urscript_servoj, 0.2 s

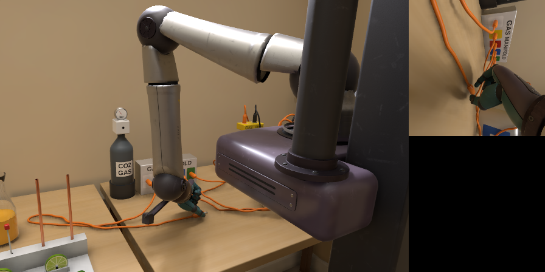R joints -34 77 1 108 79 -58 -52, 421 31 802, -5 -71 -70, 99 -10 3, 11, tips 15 29 124, 15 66 125, 6 44 74, -10 40 66, -22 39 60. Torso joints 813. Base. Camera -303 462 1253, 83 -50 -25, -51 -86 4
servoj([-0.5871, 1.3493, 0.0139, 1.8780, 1.3809, -1.0193, -0.9108])
rq_move(226)
set_thumb([0.015, 0.029, 0.124])
set_index([0.015, 0.066, 0.125])
set_middle([0.006, 0.044, 0.074])
set_ring([-0.010, 0.040, 0.066])
set_little([-0.022, 0.039, 0.060])
set_torso([0.813])
set_base([0.000, 0.000, 0.0000])

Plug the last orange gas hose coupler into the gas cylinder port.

servoj([-0.5883, 1.3776, 0.0134, 1.8558, 1.3763, -1.0198, -0.9020])
rq_move(227)
set_thumb([0.016, 0.029, 0.124])
set_index([0.014, 0.066, 0.125])
set_ring([-0.010, 0.040, 0.065])
set_little([-0.021, 0.039, 0.060])
set_base([0.000, 0.000, 0.0001])
